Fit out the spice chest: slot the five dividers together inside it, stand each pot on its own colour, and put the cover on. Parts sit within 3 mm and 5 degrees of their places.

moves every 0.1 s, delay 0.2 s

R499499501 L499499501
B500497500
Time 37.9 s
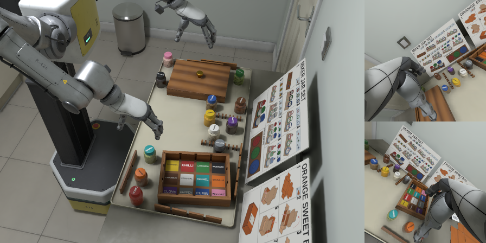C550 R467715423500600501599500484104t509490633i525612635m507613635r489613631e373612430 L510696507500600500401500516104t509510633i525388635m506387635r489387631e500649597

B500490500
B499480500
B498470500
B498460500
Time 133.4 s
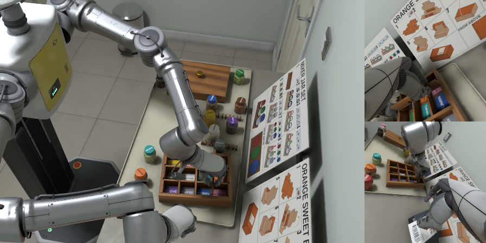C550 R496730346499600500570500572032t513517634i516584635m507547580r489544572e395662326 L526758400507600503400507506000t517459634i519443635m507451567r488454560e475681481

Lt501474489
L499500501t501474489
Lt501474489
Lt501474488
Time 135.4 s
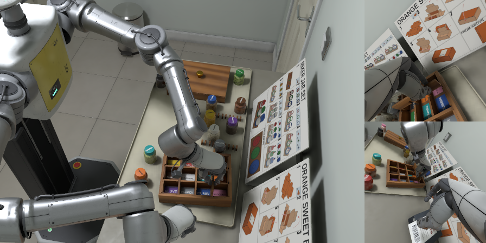C550 R496730346499600500570500572032t513517634i516584635m507547580r489544572e395663326 L526755400509600501400509502000t517459633i519443635m507451567r488454560e476680482

Lt502474488
Lt502474488
L498498501t502474489
Lt502474489
Lt502474489
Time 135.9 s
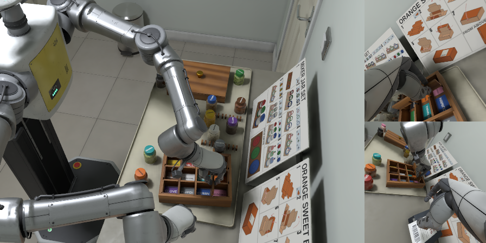C550 R496730346499600500570500572032t513517634i516584635m507547580r489544572e395663326 L526755400509600501400509501000t517459634i519443635m507451567r488454560e476680482

Lt502474488
L499500501499500500500t502474488
L499501501t502474488
L499501502t502474488
L499501502t502474488
L499501502t502474489
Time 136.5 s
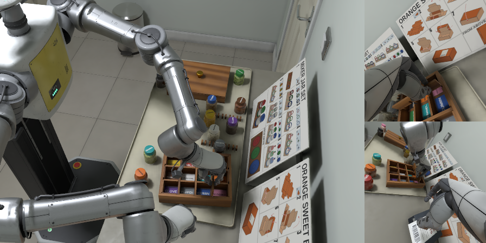C550 R496730346499600500570500572032t513517634i516584635m507547580r489544572e395663326 L526756400509600500400509501000t517459633i519443636m507451567r488454560e476680482

L499501503501500500500t502474489
L499502502502500500500t502474489
L499504501503500499500t502474488
L498505501t502474488
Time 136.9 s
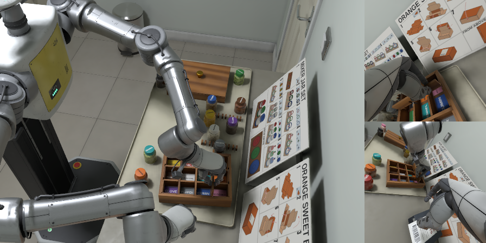C550 R496730346499600500570500572032t513517634i516584635m507547580r489544572e395663326 L526757400509600501400509501000t517459634i519443635m507451567r488454560e475681481

L499504501t502474488e496510494
L499502501t502474488e497509496
Lt502474489e498507498
L499500502500500500500t502474489
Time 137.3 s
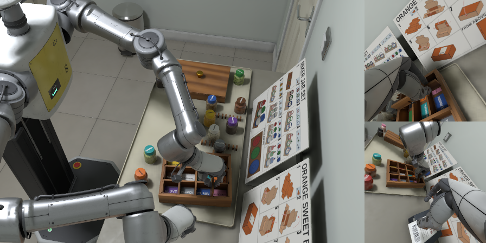C550 R496730346499600500570500572032t513517634i516584635m507547580r489544572e395662326 L526759400509599503400509501000t517459633i519443635m507451567r488454560e474683480

Lt502474489
Lt502474488
Lt501480492i503521491
L499498502t500493498i501507498
L499496502t500501500i500499500
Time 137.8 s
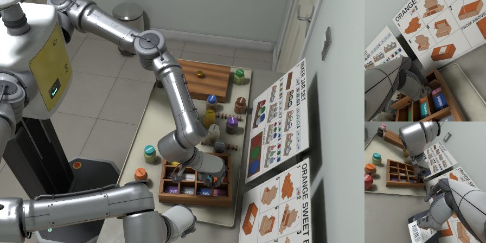C550 R496730346499600500570500572032t513517634i516584635m507547580r489544572e395663326 L526759400509599504400509501000t517459633i519443635m507451567r488454560e474684480

L499491502
L498485502i500500499
L498482501t500500499i500500499
L498482501t500502500i500498500
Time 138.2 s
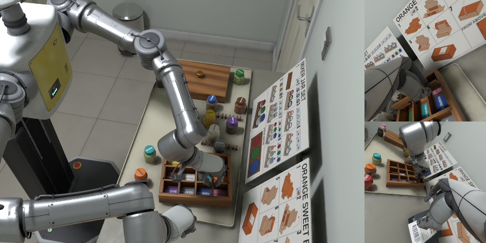C550 R496730346499600500570500572032t513517634i516584635m507547580r489544572e395663326 L526757400509599504400509501000t517461634i518441636m507451567r488454560e475682481

L499488501t499504500i499494500m500500502r500501502
Lm500501505r500501506
Li499496500m500503506
Li499498500m500501507r501501506
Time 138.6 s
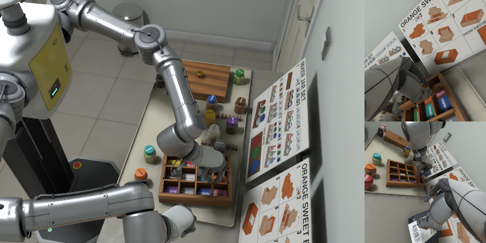C550 R496730346499600500570500572032t513517634i516584635m507547580r489544572e395663326 L526752400509599504400509501002t516463634i518438635m507452569r489454561e475679481

L499499505t500500501i499501500m500500508r501502507
L501499522499502502500t501497501i500504500
L503499539498503504500r500501503
L504500546498503505500t501495500i501504500
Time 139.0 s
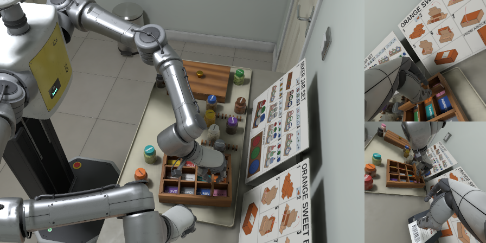C550 R496730346499600500570500572032t513517634i516584635m507547580r489544572e395663326 L526752401509600504400509502003t516464634i517436635m507453578r489456570e477678485

L503501543499503505500t501495500i501504500
L502500535499502504500t501495500i500504500
L502499529499502503500t501496500i500505500
L501500523t500499500i500502500
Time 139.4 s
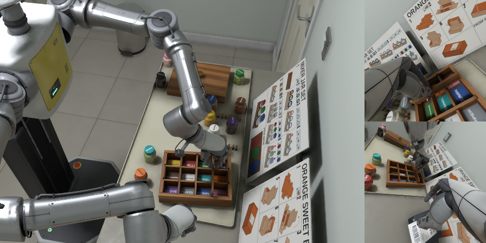C550 R496730346499600500570500572032t513517634i516584635m507547580r489544572e395663326 L527752418503600501400503506000t517459634i518441636m507453580r489457572e486675504

L501501518500501502500t501488496i502512495m500500499r500500498
L500505511t503472488i505528487m500500497r500500497
L499510504t501489497i501507498m500500496r500500497
L499508501t501493499i500501500r500500497
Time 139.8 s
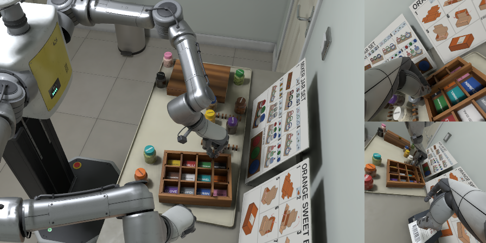C550 R496730346499600500570500572032t513517634i516584635m507547580r489544572e395663326 L528753426501600500400501508000t517457635i518446635m507453579r489457570e488675511

Lt503475490i504521490m500500497r500500497
Lt505461481i507535480m500500497r500500497
Lt504467485i506531484m500500497r500499497
L499499499t502479492i503518492
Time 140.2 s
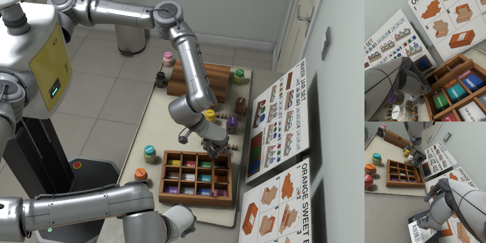C550 R496730346499600500570500572032t513517634i516584635m507547580r489544572e395663326 L528755426500600500400500508000t517456635i518446635m507453575r489457566e488676511

L498496489t501487496i502512496r500499500
L497493476t501487496m500500501
L496493467t502483493i501516493
L496497467t501487495i501512495r500500501
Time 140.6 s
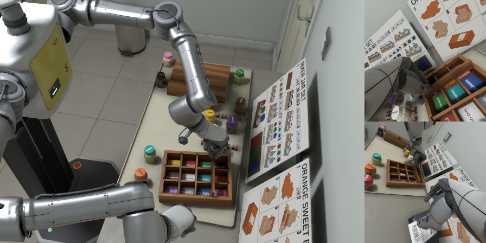C550 R496730346499600500570500572032t513517634i516584635m507547580r489544572e395663326 L528755423500600500400500508000t517455635i519445636m507453573r489456565e487677506

L496505479t502484494i503515494m500500501r500500501
L498513494t504470486i506530485m500499500
L500516502t505466483i507533482m500500498r500499499
L499518503t505464482i507535480m500500497r500499497
